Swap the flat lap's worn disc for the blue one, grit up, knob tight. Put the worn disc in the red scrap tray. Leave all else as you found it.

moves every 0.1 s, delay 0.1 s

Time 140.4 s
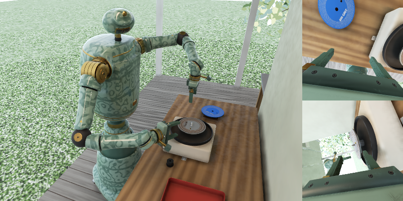C530 R535669472578518560486598489062e420661446 L567669553500600501463501407110e554590620

R500501500
R500501500
hold
R501503502
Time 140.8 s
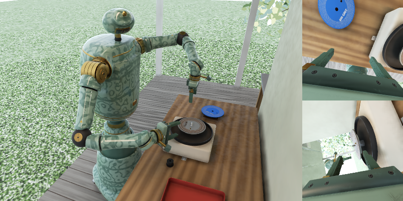C530 R535669472578517560487598489062e420661447 L567669553500600501463501407110e554590620

R503506503
R506509505
R509511507
R511509509
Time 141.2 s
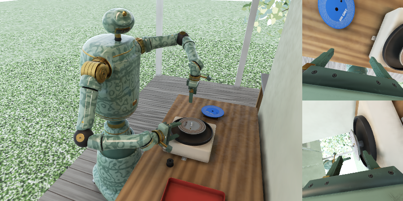C530 R537673474578517560487598489062e422663449 L567669553500600501463501407110e554590620

R511505510
R512502510
R512501510
R509501507
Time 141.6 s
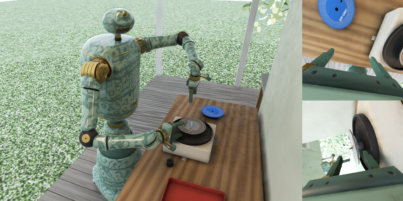C530 R543674478578517560487598489062e427665451 L567669553500600501463501407110e554590620

R506501505
hold
hold
hold
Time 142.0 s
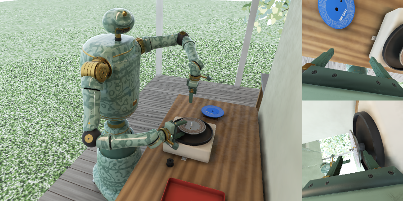C530 R544674480578517560486598489062e429665451 L567669553500600501463501407110e554590620

R500500500500500500460
R500500500500500500460
R500501500500500500460
R499501500500500500478
